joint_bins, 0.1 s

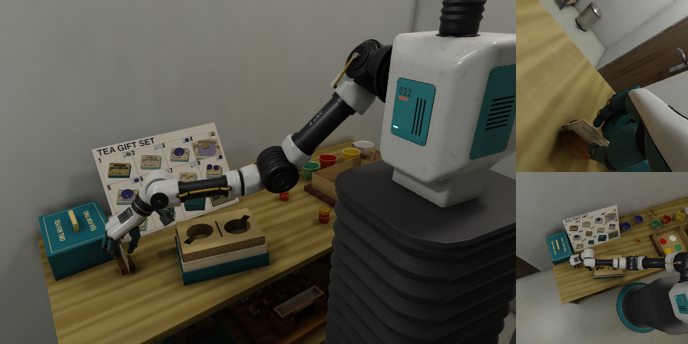R joints 31 19 57 20 -46 -27, 609 -425 57, 13 -23 -96, 98 18 8, 21, tips 15 29 124, 24 65 125, 6 65 126, -10 40 66, -21 39 60. Torso joints 437. Base. Camera 575 460 673, -35 -83 -43, -91 41 -3

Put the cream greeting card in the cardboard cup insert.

128 128 128 128 128 128 31 128 128 128 128 128 128 128 127 127 128 128 128 128 128 128 128 128 128 128
